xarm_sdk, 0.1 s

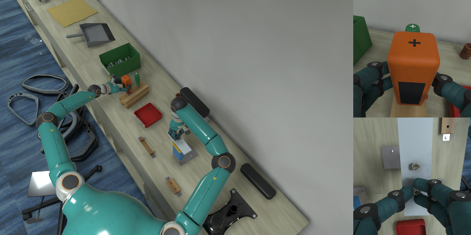R 537 -43 236, 0 0 -100, -87 49 0, 0, tips 0 -7 145, 12 9 147, -12 9 147. L 771 397 173, 85 -26 -46, -30 -95 -1, 35, tips 0 26 145, 12 -26 146, -12 -27 146. Base. Camera -114 -312 1355, 54 23 -81, 41 -91 1
right.set_servo_cartesian([536.8, -43.2, 235.8, -180.0, -0.2, -119.6])
right.set_gripper_position(0)
right.move_thumb(0.0, -6.9, 145.3)
right.move_index(11.5, 9.3, 146.6)
right.move_middle(-11.5, 9.4, 146.7)
left.set_servo_cartesian([770.5, 396.6, 172.6, -178.6, -62.4, -18.5])
left.set_gripper_position(239)
left.move_thumb(0.0, 26.1, 144.5)
left.move_index(11.5, -26.3, 146.1)
left.move_middle(-11.5, -26.5, 146.2)
base.move(0.0, 0.0, 0.0)

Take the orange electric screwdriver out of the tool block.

right.set_servo_cartesian([535.1, -42.2, 233.8, -179.9, -0.2, -119.6])
right.move_thumb(0.0, -4.8, 144.4)
right.move_index(11.5, 8.2, 146.1)
right.move_middle(-11.5, 8.2, 146.2)
left.set_servo_cartesian([770.4, 396.6, 172.8, -178.7, -62.4, -18.4])
left.set_gripper_position(141)
left.move_thumb(0.0, -5.7, 130.5)
left.move_index(11.5, -0.4, 137.1)
left.move_middle(-11.5, 0.3, 136.3)
